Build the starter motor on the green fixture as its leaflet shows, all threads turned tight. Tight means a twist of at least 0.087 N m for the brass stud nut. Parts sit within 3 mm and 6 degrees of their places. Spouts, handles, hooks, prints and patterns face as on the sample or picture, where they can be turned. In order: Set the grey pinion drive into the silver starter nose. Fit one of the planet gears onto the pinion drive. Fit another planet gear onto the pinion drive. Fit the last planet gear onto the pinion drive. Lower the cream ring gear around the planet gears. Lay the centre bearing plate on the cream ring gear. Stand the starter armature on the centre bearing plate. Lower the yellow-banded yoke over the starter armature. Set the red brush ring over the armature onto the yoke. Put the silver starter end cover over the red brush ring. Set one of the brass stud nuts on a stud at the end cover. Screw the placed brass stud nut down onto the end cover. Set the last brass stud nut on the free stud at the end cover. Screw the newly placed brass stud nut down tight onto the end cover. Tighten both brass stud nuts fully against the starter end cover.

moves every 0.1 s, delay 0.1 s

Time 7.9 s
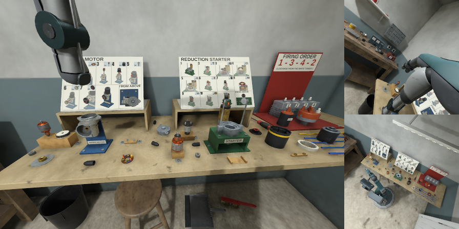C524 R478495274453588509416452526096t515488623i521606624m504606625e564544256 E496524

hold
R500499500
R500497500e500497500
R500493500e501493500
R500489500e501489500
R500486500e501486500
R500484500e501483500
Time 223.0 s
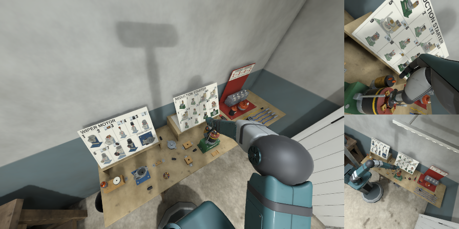C550 R572676365530595510472498596022t515520624i515572625m507544574e561563271 E562550

R480502503504485489500t501509498i501491498m500500499
R479503503505485489500t500502500i500499500m500500501
R479503503506485489500t500506499i500495499m499500500
R479504503506485489500t499498501i499503501m500500501
R478506504507486489500
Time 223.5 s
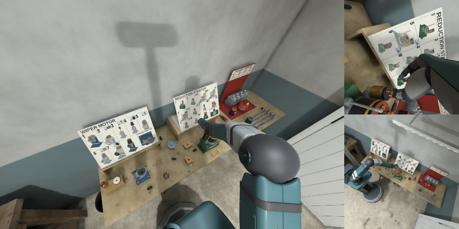C550 R563677367543586528447499585015t515526624i516567625m506543574e556564272 E562550

R477511504508486489500
R478519503508487490500t500499500
R481530503507490491500
R486534502505493494500
R492530501503496497500
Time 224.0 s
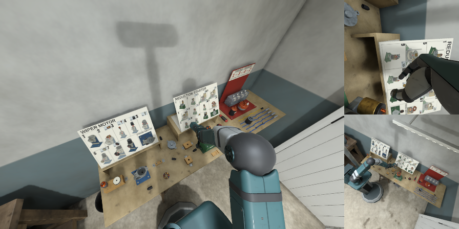C550 R553686370549572548430500571018t515524624i515570625m507543574e551573279 E562550

R497519500
R499508499
hold
hold
hold
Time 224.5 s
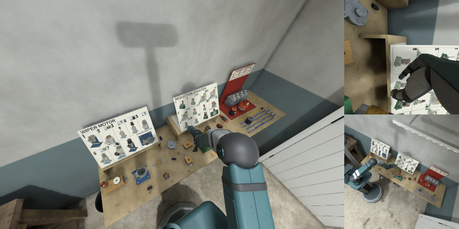C550 R551693370549571551428500570018t515523624i515570625m507543574e550577281 E562550

B497500500
B488500500
B474500500
R498499499 B460500500
B449500500
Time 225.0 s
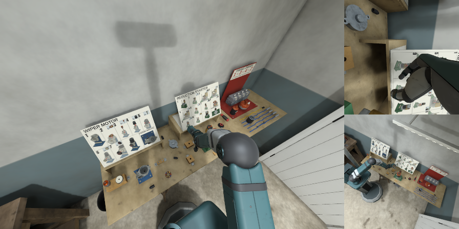C550 R551693370549571551428500570018t515523624i515570625m507543574e549577280 E562550

B441500501
B437500501
B437500501
B442500500
B450500500
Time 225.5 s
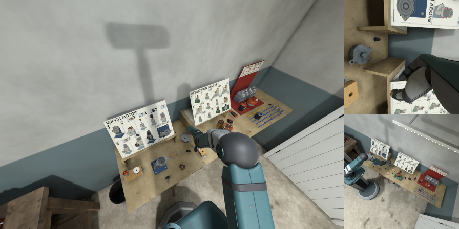C550 R552693370549571551428500570018t515523624i515570625m507543574e551577281 E562550

B461500500
B475500500
B489500500
hold
hold
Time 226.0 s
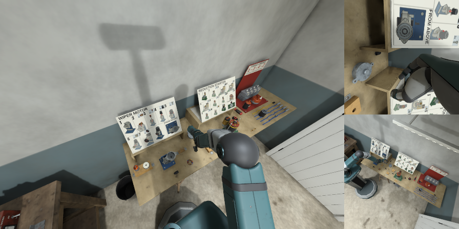C550 R552693370549571551428500570018t515523624i515570625m507543574e550577281 E562550

hold
hold
hold
hold
R500500506
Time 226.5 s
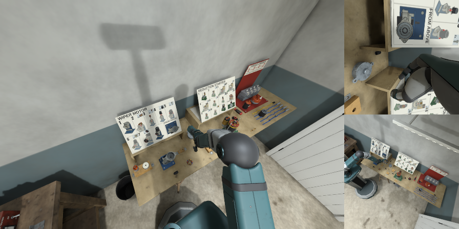C550 R551693370549571551428500570018t515523624i515570625m507543574e550577281 E562550

R499500513
R498502523
R498506529
R498518527
R498528521
